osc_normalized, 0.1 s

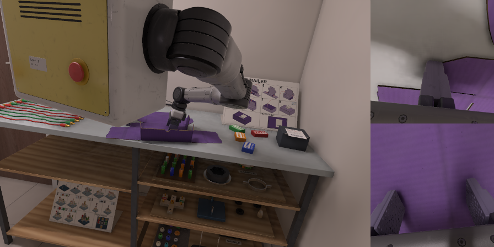R 527 51 19, -13 21 -97, 86 51 0, 86. L 465 262 12, 0 0 -100, 52 -86 0, 0. Base. Camera -369 -392 415, 87 36 -34, 41 -91 10

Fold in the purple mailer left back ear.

[0.000, 0.000, 0.000, 0.000, 0.000, 0.000, -0.83, 0.004, -0.008, 0.003, 0.000, 0.000, 0.000, 1.00, 0.000, 0.000, 0.000]
